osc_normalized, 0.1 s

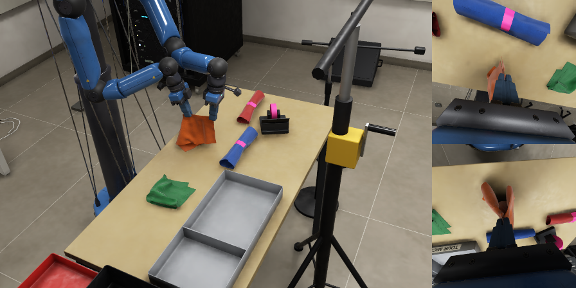R 418 -52 157, 23 10 -97, -13 99 7, 2. L 528 -35 157, -12 -8 -99, 13 -99 7, 2. Base. Camera 1289 -1346 1165, -40 69 -60, 89 46 -6

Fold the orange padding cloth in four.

[0.000, 0.000, 0.000, 0.000, 0.000, 0.000, 1.00, 0.000, 0.000, 0.000, 0.000, 0.000, 0.000, 1.00, 0.000, 0.000, 0.000]
